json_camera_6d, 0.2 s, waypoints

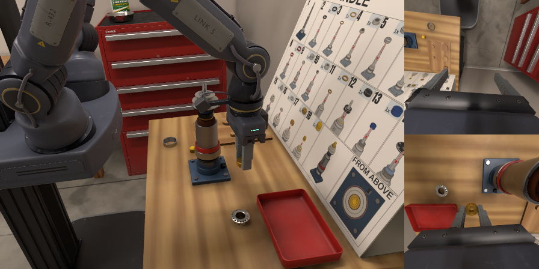R 92 55 664, 5 86 51, -22 -49 84, 28. L -20 -408 947, 5 86 52, -14 -51 85, 110. Base. Camera 481, -5 -85 -52
{"right": {"position": [0.092, 0.055, 0.664], "rotation": [-0.975, 0.150, -0.164, -0.217, -0.493, 0.842], "gripper": 0.028}, "left": {"position": [-0.020, -0.408, 0.947], "rotation": [-0.989, 0.115, -0.093, -0.139, -0.506, 0.851], "gripper": 0.110}, "base": [0.000, 0.000, 0.000]}

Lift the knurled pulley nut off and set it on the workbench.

{"right": {"position": [0.094, 0.093, 0.688], "rotation": [-0.982, 0.138, -0.131, -0.183, -0.494, 0.850], "gripper": 0.000}, "left": {"position": [-0.020, -0.408, 0.947], "rotation": [-0.989, 0.115, -0.093, -0.139, -0.506, 0.852], "gripper": 0.110}, "base": [0.000, 0.000, 0.000]}
